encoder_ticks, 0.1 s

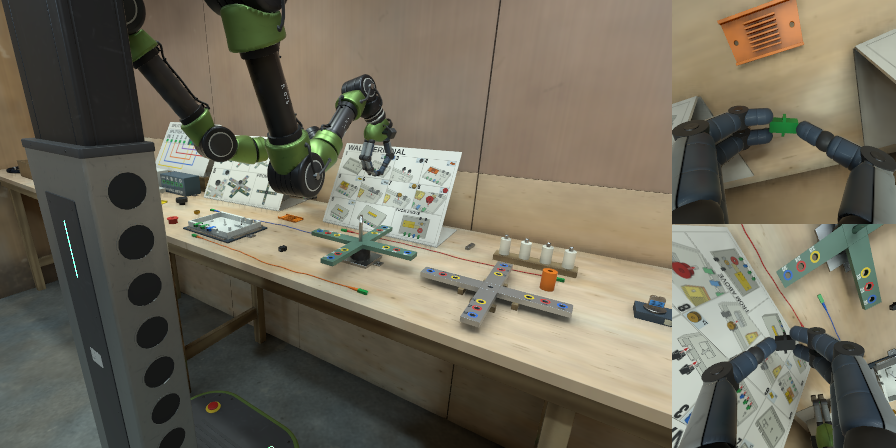R joints -4 14 114 -19 -92 -157, 567 -224 213, -1 0 -100, -90 43 0, 15, tips 0 -17 145, 12 15 146, -12 17 147. L joints -19 27 67 -41 -91 -95, 633 110 60, 1 2 -100, 39 92 2, 22, tips 0 21 129, 12 -19 130, -12 -18 130. Torso joints 687. Base. Camera -411 -757 412, 78 54 -32, 57 -82 0
2003,2212,3344,1837,999,257,15,0,-17,145,12,15,146,-12,17,147,1831,2360,2811,1580,1015,962,22,0,21,129,12,-19,130,-12,-18,130,687,0,0,2048

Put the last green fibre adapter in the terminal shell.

1997,2202,3354,1840,995,251,1,0,-12,143,12,13,145,-12,11,145,1833,2335,2859,1590,1014,921,18,0,18,128,12,-17,129,-12,-17,130,687,0,0,2048
